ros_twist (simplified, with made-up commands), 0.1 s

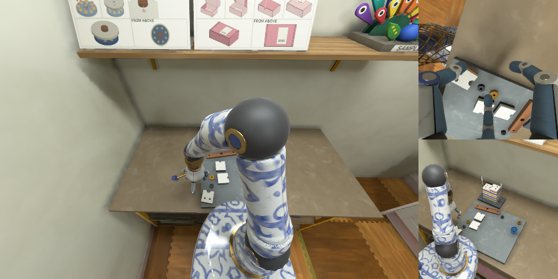R 317 227 111, -3 6 -100, 100 -5 -3, 82, tips 0 -49 146, 43 24 146, -42 24 147. Base. Camera 18 152 776, 66 1 -75, 1 -100 0

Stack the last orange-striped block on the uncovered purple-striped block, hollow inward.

twist: {linear: {x: -0.130, y: 0.044, z: -0.068}, angular: {x: 0.07, y: 0.02, z: 0.35}}
gripper: {position: 0.082}
thumb: {thumb_x: 0.000, thumb_y: 0.000, thumb_z: 0.000}
index: {index_x: 0.000, index_y: 0.000, index_z: 0.000}
middle: {middle_x: 0.000, middle_y: 0.000, middle_z: 0.000}
cmd_vel: {linear: {x: 0.000, y: 0.000}, angular: {z: 0.00}}
